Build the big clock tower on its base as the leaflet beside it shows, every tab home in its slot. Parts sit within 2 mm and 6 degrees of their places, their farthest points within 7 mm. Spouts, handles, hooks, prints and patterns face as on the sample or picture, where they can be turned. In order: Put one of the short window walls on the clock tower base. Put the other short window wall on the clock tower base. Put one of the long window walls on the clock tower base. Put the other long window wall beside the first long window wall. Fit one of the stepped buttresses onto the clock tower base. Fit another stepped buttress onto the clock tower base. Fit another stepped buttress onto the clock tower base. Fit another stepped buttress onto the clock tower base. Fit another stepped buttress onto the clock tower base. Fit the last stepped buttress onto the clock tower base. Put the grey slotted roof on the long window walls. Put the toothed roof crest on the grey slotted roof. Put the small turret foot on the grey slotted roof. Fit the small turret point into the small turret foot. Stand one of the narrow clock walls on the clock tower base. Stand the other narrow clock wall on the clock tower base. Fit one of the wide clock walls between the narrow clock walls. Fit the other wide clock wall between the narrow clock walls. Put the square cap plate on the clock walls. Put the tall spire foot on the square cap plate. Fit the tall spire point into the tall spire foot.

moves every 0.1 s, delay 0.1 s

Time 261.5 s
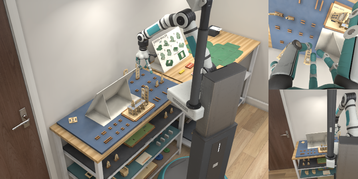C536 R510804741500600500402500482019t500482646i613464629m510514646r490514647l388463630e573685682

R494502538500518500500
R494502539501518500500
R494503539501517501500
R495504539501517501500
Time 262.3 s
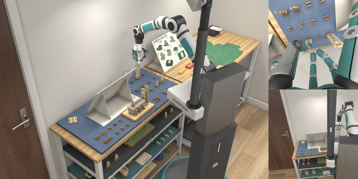C536 R503809776500600500407500537019t500482646i613464629m510514646r490514647l389464631e563703703

R495514534501518501500
R496518530501517501500
R498520520500513500500
R500518509500509500500
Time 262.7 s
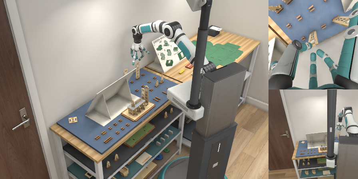C536 R500816791500600500420500560019t500482646i613464629m510514646r490514647l389464631e559718713

R501509503
R501501500501501501500
hold
hold
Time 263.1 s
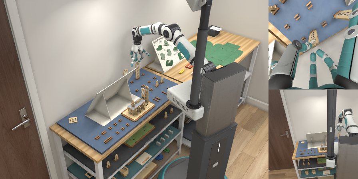C536 R500820792500600500424500565019t500482646i613464629m510514646r490514647l389464631e558723715

hold
R502509500
R502518500t500501501m500499501r501498500
R502513500t500505501m498497501r503496500
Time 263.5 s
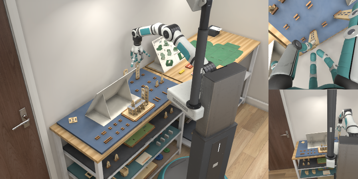C536 R500823792500600500423500564019t500482646i613464629m510514646r490514647l389464631e558723716

Rt500505500m497496500r503495500
R502498499t500506499m496495499r503495499
R502499499t500506499m496495499r504495499
Rt500505500m497496500r504496500
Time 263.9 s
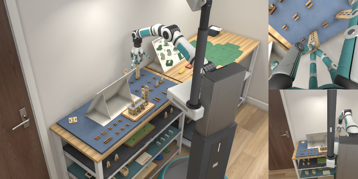C536 R500825792500600500423500564008t500488647i613464629m507510647r493509647l389464631e558725716

Rt500499500m497496500r501500500
Rt500506496i499500500m496495496r504495496
Rt500520486i497501503m489485487r511485487l501500501
Rt500530476i494502505m483478478r518477478l504501503
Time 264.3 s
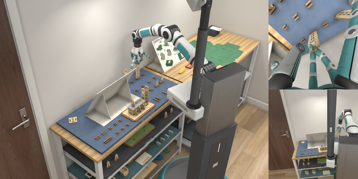C536 R500825792500600500423500564005t500490646i612464630m506508647r493508647l389464631e558725716

Rt500532473i494502505m482476476r519476476l507502505
Rt500531474i494502505l506502505
Rt500530475i494502505l506502505
Ri494502505m483477477l506502504
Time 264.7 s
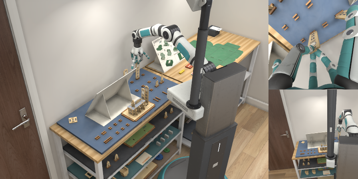C536 R500825792500600500423500564002t500492645i606466635m505507646r494507646l395466636e558725716

Ri494502504l506502504
R501497499i494501504r518476476l505502503
R501491500i496501503l506502503
R503484498i495501503l505502503
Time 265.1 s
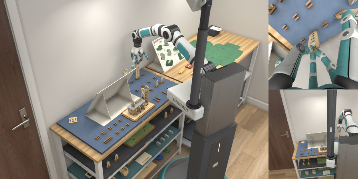C536 R500824792500600500423500564002t500492645i599468641m505507646r494507646l402468641e558725716

R513481490i498501501l505502503
R524483479i501500499l505502502
R531486471i499500500
R534489465
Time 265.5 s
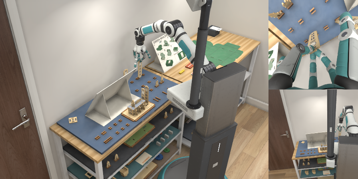C536 R507817786500600501423499564002t500492645i597469642m505507646r494507646l409471644e561715712

R534493461499500499500i497501502l501500501
R532495459i497501502
R528495458
R524495455i499500500
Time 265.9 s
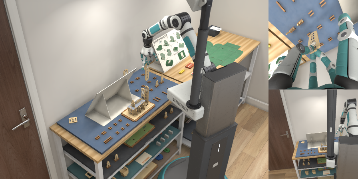C536 R521815769500600500424500564002t500492645i593470644m505507646r494507646l410471645e570697701

R518497452
R513497451
R505497450i498501501m483477478
R497498450
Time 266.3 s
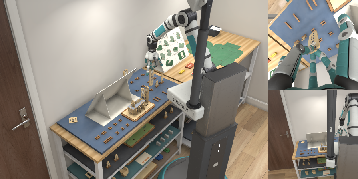C536 R528813748500600500424500564002t500492645i592470644m505507646r494507646l411471645e577686689

R489499452
R482500454
R476501457
R472502459
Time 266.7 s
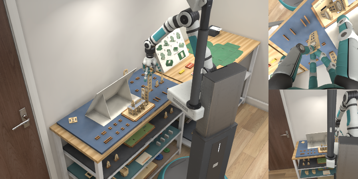C536 R521814727501600500424500564002t500492645i591471645m505507646r494507646l411471645e577682678

R469504462
R469507467
R477510477
R486511487
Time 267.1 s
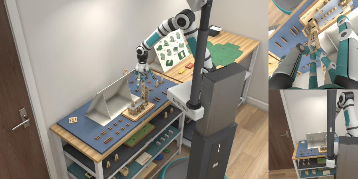C536 R508817711501600500424501564002t500492645i591471645m505507646r494507646l411471645e571683673

R494507494
hold
R502499500
Ri499500500r519475475
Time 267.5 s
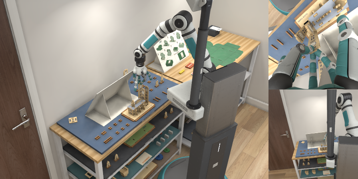C536 R505819709501600500424501564002t500492645i591471645m505507646r494507646l411471645e567684673

hold
hold
R506500495500499500500
R511501491
R512504490501499500500
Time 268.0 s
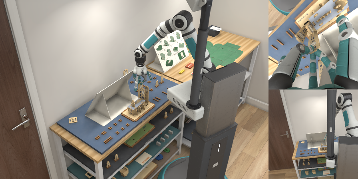C536 R506820708501600500423501564002t500492645i589471645m505507646r494507646l411471645e568684673

R510507492
R506505496500499500500
hold
hold
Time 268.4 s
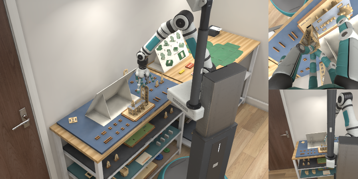C536 R509822705501600501422500563002t500492645i589471645m505507646r494507646l411471645e569683672

hold
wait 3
R501503499
R501507499
hold
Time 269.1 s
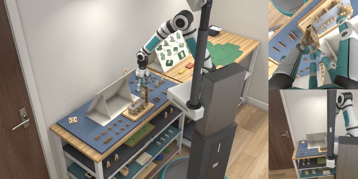C536 R509823705501600500422500563002t500492645i589471645m505507646r494507646l411471645e568684672

R502501500
hold
hold
R502501499
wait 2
R503506499501500501500
R503510499
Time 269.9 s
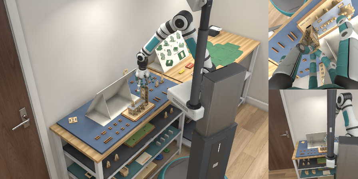C536 R509824705501600500422500563002t500492645i589471645m505507646r494507646l411471645e568684673

R502508499
R502505499
hold
Rt500529476r519475474
hold
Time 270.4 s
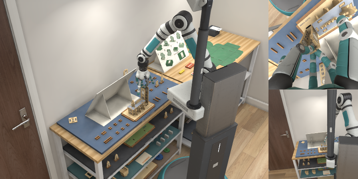C536 R509826705500600502422499563001t500492645i589471645m505507646r495507646l411471645e567685673

hold
R502502499
R502500499t500523483m487483485r515480482
Rt500508495m495494496r506493495
Rt500499500m500501500r500501500
hold
Rm500500499r500500499
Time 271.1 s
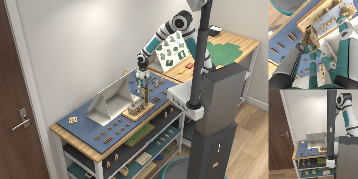C536 R509825705500600501422499563004t500490646i589471645m506508646r494508646l411471645e567684673

Rt500500499m500500499r500500499
Rt500498499m501501499r499501499
hold
hold
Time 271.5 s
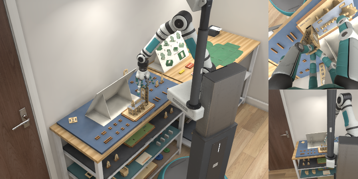C536 R509826704500600501422499563008t500489645i589471645m507510646r493509646l411471645e567685673

Rt500499500i508498496m501501500r499501500l492497496
Rt500499501i512496493l488496493
R501499500
Rt500499501i511496492m500501501r500501501l489497493
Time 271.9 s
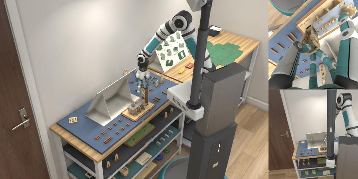C536 R510826704500600501422499563011t500487645i596469642m508511646r492510646l405469642e567685673

R501498500t500497501i510497493m502503501r499503501l489497492
R502494500t500496501i509497494m502503501r498504501l491497492
R502489500i507498495r498503500
R501484500t500498500l496499496
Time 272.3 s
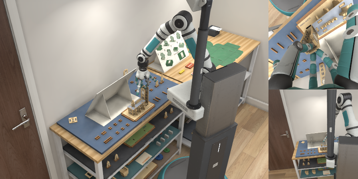C536 R509825705500600501422499563016t500484646i609464633m510513647r491513647l392465634e568684672

R501479500i502499498l495498495
R501470501
R499460503499500501500i501500499
R496453509498500502500
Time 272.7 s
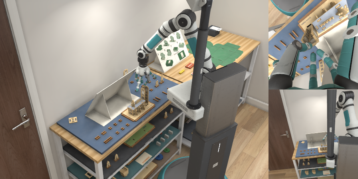C536 R509816705500600501422499563020t500482646i612463630m510514647r489514646l392465633e573681669

R493452516l498499498
R487459526498501501500
R482468535497501501500
R478482542498500501500
